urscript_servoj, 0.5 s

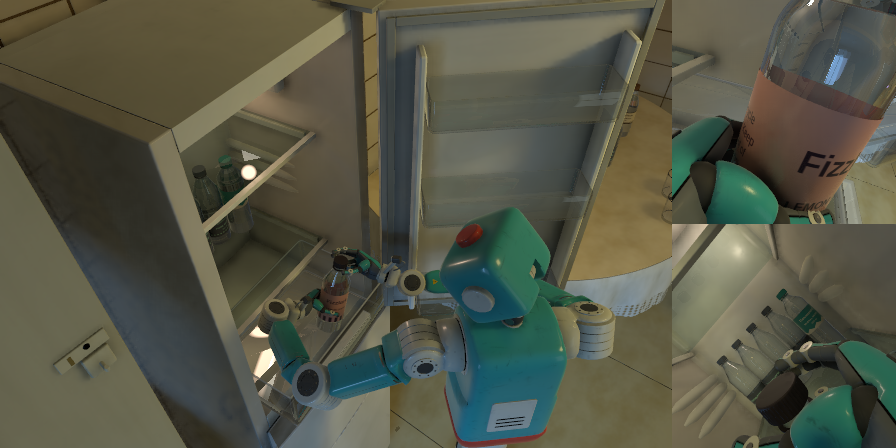R joints 68 -13 -88 74 -63 -22 -136, 289 279 1272, -29 92 28, 96 29 3, 48, tips 10 2 82, 16 59 83, 4 60 82, -6 26 44, -14 26 39. L joints -6 59 19 78 123 -80 -7, 282 298 1136, -12 -89 -45, -99 11 5, 46, tips 10 -4 82, 13 -61 83, 2 -58 84, -9 -60 81, -19 -60 72. Torso joints 555. Camera -506 291 2143, 73 -1 -69, -8 -99 -7
servoj([1.1788, -0.2353, -1.5273, 1.2881, -1.0952, -0.3781, -2.3666]) # right
rq_move(63) # right
set_thumb([0.010, 0.002, 0.082]) # right
set_index([0.016, 0.059, 0.083]) # right
set_middle([0.004, 0.060, 0.082]) # right
set_ring([-0.006, 0.026, 0.044]) # right
set_little([-0.014, 0.026, 0.039]) # right
servoj([-0.1093, 1.0246, 0.3402, 1.3573, 2.1545, -1.3882, -0.1229]) # left
rq_move(70) # left
set_thumb([0.010, -0.004, 0.082]) # left
set_index([0.013, -0.061, 0.083]) # left
set_middle([0.002, -0.058, 0.084]) # left
set_ring([-0.009, -0.060, 0.081]) # left
set_little([-0.019, -0.060, 0.072]) # left
set_torso([0.555])

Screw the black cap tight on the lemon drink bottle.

servoj([1.1853, -0.2230, -1.5344, 1.3050, -1.0795, -0.3822, -2.3813]) # right
rq_move(125) # right
set_thumb([0.010, 0.012, 0.082]) # right
set_index([0.016, 0.054, 0.083]) # right
set_middle([0.004, 0.052, 0.082]) # right
servoj([-0.1364, 1.0313, 0.3663, 1.3991, 2.1307, -1.3642, -0.1232]) # left
rq_move(130) # left
set_thumb([0.013, -0.049, 0.066]) # left
set_index([0.013, -0.046, 0.084]) # left
set_middle([0.003, -0.040, 0.079]) # left
set_ring([-0.009, -0.052, 0.081]) # left
set_little([-0.018, -0.057, 0.073]) # left
